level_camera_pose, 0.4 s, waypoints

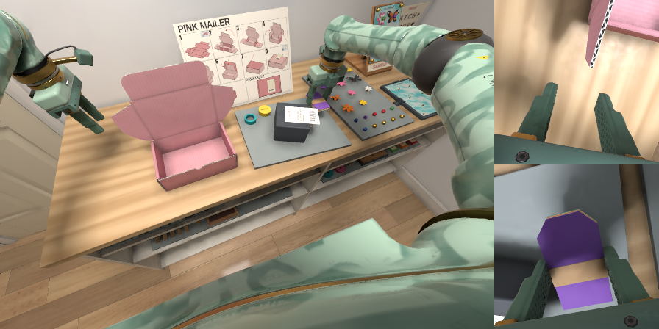R 258 444 575, 0 100 0, 96 0 28, 53. L -386 342 351, 13 99 4, 37 -1 -93, 40. Base. Camera 523, 0 84 54, 100 0 0
R565611394500600500596500528053 L404586338513599504537499407040 B500500500

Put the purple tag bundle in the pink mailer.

R554596386500600499596500528045 L404586338513599505537499407040
